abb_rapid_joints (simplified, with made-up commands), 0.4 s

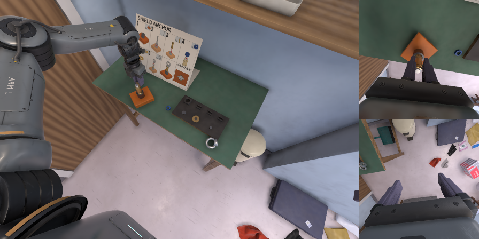R joints -26 130 18 106 -65 30 -53, 448 -437 333, 1 1 -100, 1 -100 -1, 94. L joints 101 53 -127 72 -69 16 -69, 515 491 135, -6 0 -100, 3 -100 0, 21. Torso joints 559. Base. Head 33 66. Camera 210 33 769, 34 22 -91, 55 -84 0
T_ROB_R: MoveAbsJ [-25.5,129.8,18.0,105.7,-65.3,30.3,-52.8], v10, fine, tool0;
T_ROB_R: g_MoveTo 94.0;
T_ROB_L: MoveAbsJ [101.0,52.9,-126.7,71.7,-68.6,16.0,-69.3], v10, fine, tool0;
T_ROB_L: g_MoveTo 20.7;
Set_torso [559.1];
Set_base [0.0,0.0,0.0];
Set_head [33.0,65.8];

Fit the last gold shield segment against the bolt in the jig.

T_ROB_L: MoveAbsJ [99.7,52.5,-126.7,71.0,-67.6,15.9,-69.3], v30, fine, tool0;
T_ROB_L: g_MoveTo 15.8;
Set_base [0.0,0.1,0.0];
